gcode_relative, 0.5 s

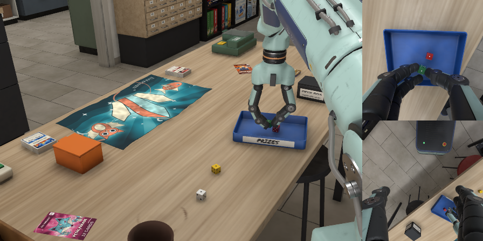R 529 -130 270, 0 0 -100, 0 100 0, 152, tips 0 -92 177, 15 90 178, -15 90 178. L 743 82 56, 0 0 -100, -38 -93 0, 6, tips 0 16 176, 15 -17 179, -15 -10 176. Camera -196 492 578, 88 -15 -46, -18 -98 -4

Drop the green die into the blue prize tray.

T1 G91 G1 X0.0 Y-0.1 Z0.0
T2 G91 G1 X-0.5 Y-0.4 Z-21.7 A0.0 B0.0 C0.0 S0.0
